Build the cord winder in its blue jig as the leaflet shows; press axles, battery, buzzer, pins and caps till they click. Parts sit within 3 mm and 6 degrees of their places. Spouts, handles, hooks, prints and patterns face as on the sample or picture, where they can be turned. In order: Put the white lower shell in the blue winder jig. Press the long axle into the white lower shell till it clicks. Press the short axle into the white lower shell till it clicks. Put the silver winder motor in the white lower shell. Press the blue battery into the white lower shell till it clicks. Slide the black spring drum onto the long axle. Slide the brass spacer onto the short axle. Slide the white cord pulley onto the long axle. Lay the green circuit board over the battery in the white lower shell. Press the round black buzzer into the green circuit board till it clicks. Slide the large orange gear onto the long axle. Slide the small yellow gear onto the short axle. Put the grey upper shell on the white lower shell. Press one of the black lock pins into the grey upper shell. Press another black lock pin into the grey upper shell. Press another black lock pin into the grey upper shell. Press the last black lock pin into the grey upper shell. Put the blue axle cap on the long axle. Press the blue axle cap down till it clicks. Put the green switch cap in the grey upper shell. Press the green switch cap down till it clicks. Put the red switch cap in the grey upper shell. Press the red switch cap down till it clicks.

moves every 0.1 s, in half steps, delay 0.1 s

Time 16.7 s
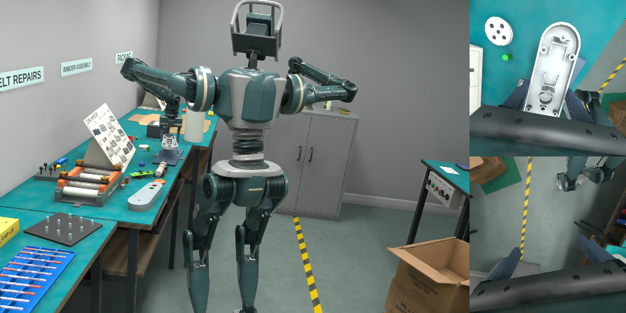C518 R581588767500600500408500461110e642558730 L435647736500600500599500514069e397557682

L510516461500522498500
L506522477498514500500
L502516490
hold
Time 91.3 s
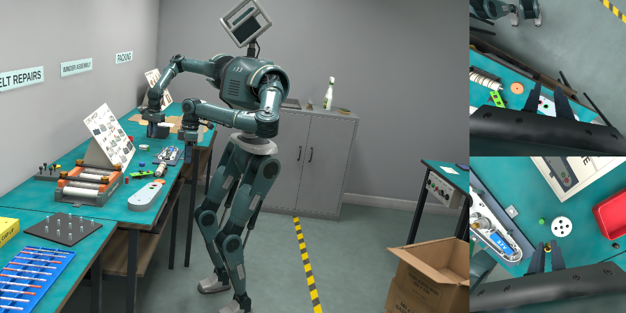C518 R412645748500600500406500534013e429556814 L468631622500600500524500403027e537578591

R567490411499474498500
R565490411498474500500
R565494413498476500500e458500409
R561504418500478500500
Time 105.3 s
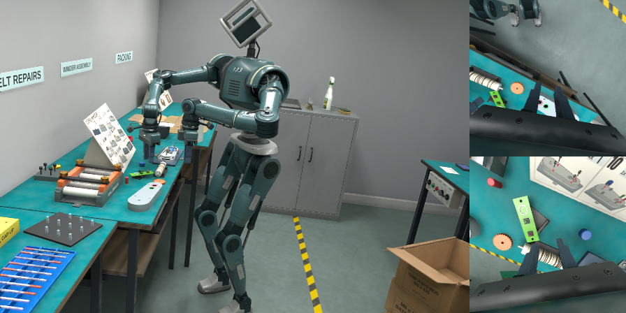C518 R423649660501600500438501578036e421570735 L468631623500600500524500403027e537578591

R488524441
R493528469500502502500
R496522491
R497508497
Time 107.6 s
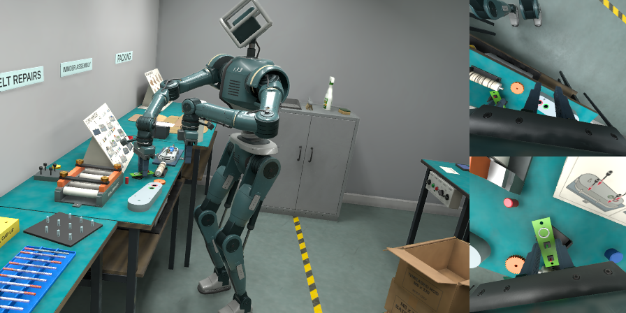C518 R421660649500600499439501579030e433579719 L468631622500600500524500403027e537578591

hold
hold
hold
R500480500
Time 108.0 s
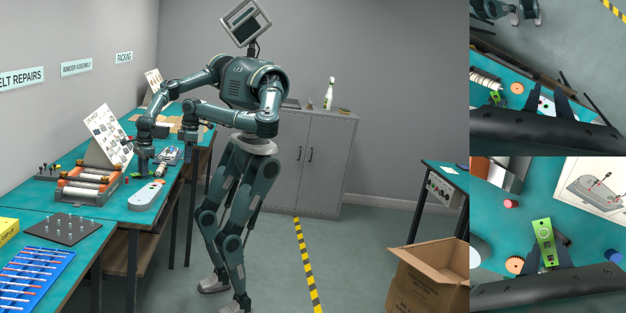C518 R421660649500600499439501579030e433579719 L468631622500600500524500403027e537578591

R500458500
R499448504
R503452511502498499500
R508456535502490499500
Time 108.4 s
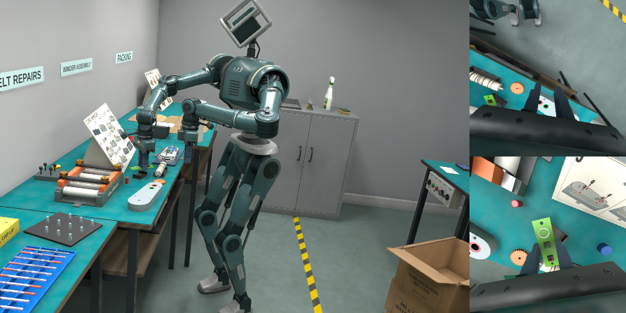C518 R421651650500600499439501579030e430575721 L468631622500600500524500403027e537578591

R511462563500482500500
R514472586500476500500
R519484597500472498500
R522490602502472499500
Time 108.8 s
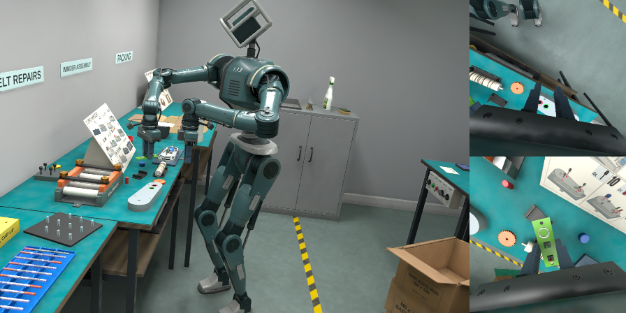C518 R423644664500600499428500570030e421569733 L468631623500600500524500403027e537578591

R522494604502470499500
R519496606500470498500
R519498606500470500500e484478591
R522498604502470500500
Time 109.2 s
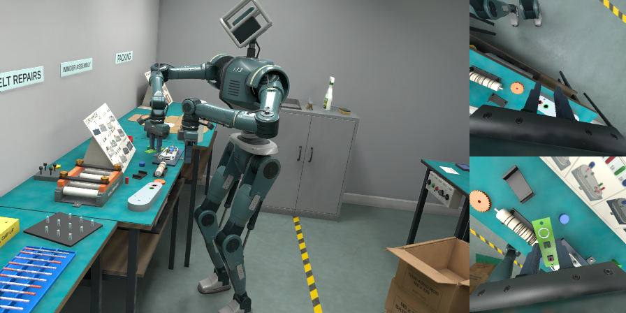C518 R427643685500600499415501553030e414565753 L468631622500600500524500403027e537578591

R522498604502470499500
R520500604500470498500
R520502604500470498500
R520502602500470500500
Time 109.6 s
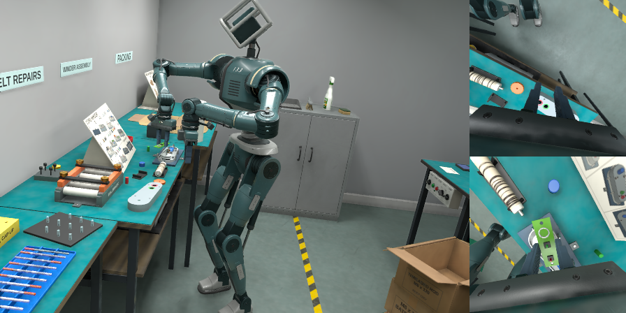C518 R431642708500600499406500533030e413561773 L468631622500600500524500403027e537578591

R520504602502472500500
R520508602502472500500
R519516597500472500500e538494590
R516528576500478498500
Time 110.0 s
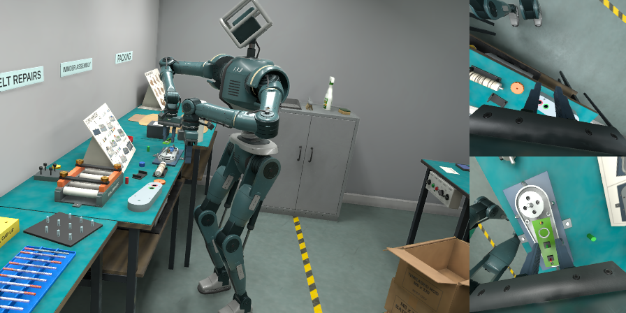C518 R435644729499600499401500512030e418560794 L468631622500600500524500403027e537578591

R510538552502486499500
R506540526502492500500
R502534509
R500520502
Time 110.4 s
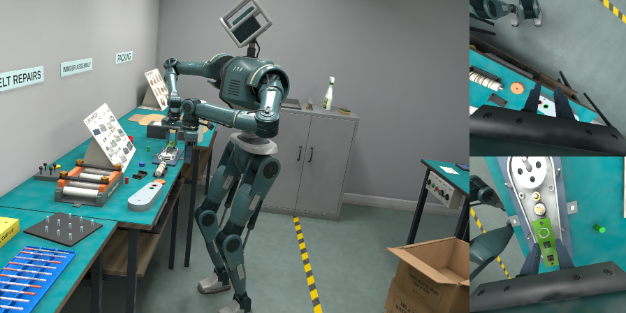C518 R437651739500600500400500502030e423561804 L468631622500600500524500403027e537578591

hold
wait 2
R499500498
R499504498
R499508498498502500500
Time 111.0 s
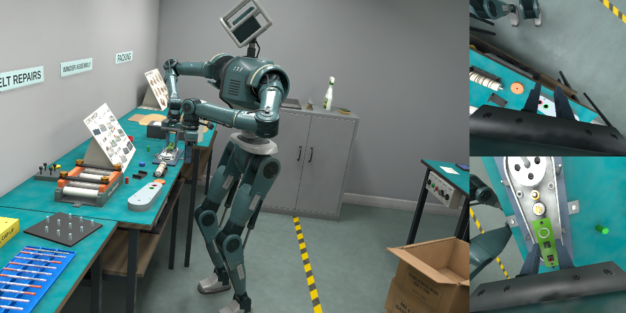C518 R437653739500600500400500503030e423563803 L468631623500600500524500403027e537578591

R500508498
R500508500
R500510500
R500510500
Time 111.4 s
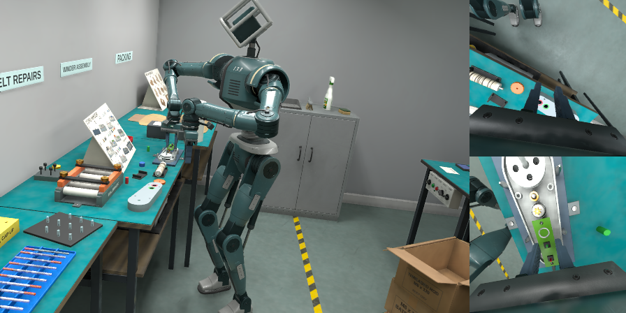C518 R437655738500600499400500504030e423564803 L468631623500600500524500403027e537578591

R500510500
R500506500
hold
hold
